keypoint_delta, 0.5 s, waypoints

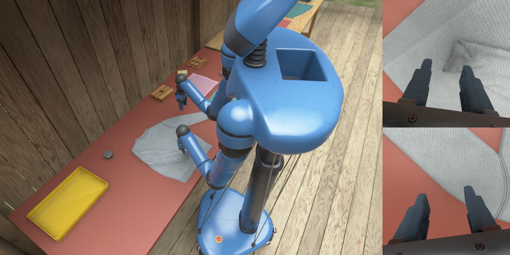R -95 1142 1285, 0 100 0, -38 0 -93, 49. L -60 1180 922, 7 98 19, -98 11 -19, 40. Base. Camera 2055, -2 73 69, 100 3 0

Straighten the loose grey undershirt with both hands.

R500500500 L488479414491500451464506507 B500500500
